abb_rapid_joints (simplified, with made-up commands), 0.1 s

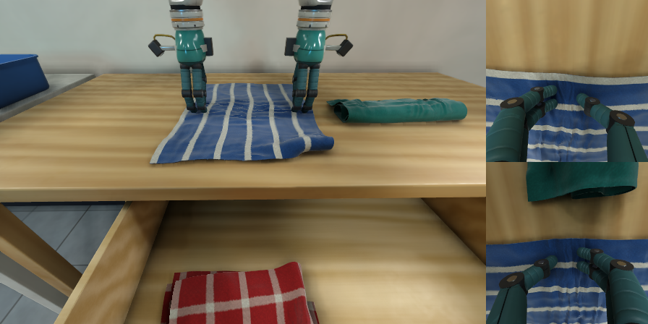R joints 95 32 -68 48 -99 84 37, 641 -131 797, 0 0 -100, -100 2 0, 28, tips 0 -23 145, 12 23 146, -12 22 146. L joints 97 29 -70 47 -97 82 36, 640 102 797, 0 -2 -100, 100 -3 1, 28, tips 0 23 145, 12 -23 146, -12 -22 146. Torso joints 426. Base. Head 0 38. Camera 187 0 972, 79 0 -61, 0 -100 0
T_ROB_R: MoveAbsJ [94.9,32.2,-68.1,48.3,-99.3,83.7,36.8], v10, fine, tool0;
T_ROB_R: g_MoveTo 28.4;
T_ROB_R: Set_thumb [0.0,-23.1,145.4];
T_ROB_R: Set_index [11.5,22.8,146.1];
T_ROB_R: Set_middle [-11.5,22.0,146.4];
T_ROB_L: MoveAbsJ [96.6,29.3,-70.5,46.6,-97.4,82.3,35.5], v10, fine, tool0;
T_ROB_L: g_MoveTo 28.3;
T_ROB_L: Set_thumb [0.0,23.0,145.5];
T_ROB_L: Set_index [11.5,-22.9,146.2];
T_ROB_L: Set_middle [-11.5,-21.8,146.4];
Set_torso [426.1];
Set_base [0.0,0.0,0.0];
Set_head [0.1,37.9];

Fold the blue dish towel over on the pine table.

T_ROB_R: MoveAbsJ [94.8,32.1,-68.2,48.2,-99.5,83.4,36.8], v40, fine, tool0;
T_ROB_R: g_MoveTo 20.0;
T_ROB_R: Set_thumb [0.0,-18.2,145.4];
T_ROB_R: Set_index [11.5,18.8,146.1];
T_ROB_R: Set_middle [-11.5,17.1,146.4];
T_ROB_L: MoveAbsJ [96.5,29.3,-70.5,46.5,-97.5,81.9,35.5], v40, fine, tool0;
T_ROB_L: g_MoveTo 19.8;
T_ROB_L: Set_thumb [0.0,18.1,145.5];
T_ROB_L: Set_index [11.5,-18.9,146.2];
T_ROB_L: Set_middle [-11.5,-16.8,146.4];
Set_base [0.1,0.1,0.0];
